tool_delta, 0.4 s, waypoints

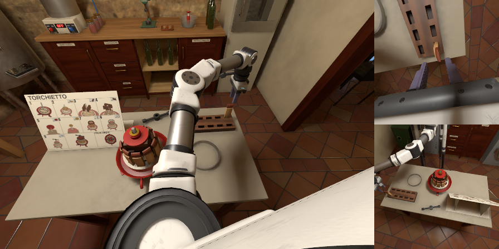R 249 514 602, -2 100 -1, -8 1 100, 37. Base. Camera 694, 0 77 63, 100 0 0

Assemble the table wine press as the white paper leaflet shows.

R498503531499500501500
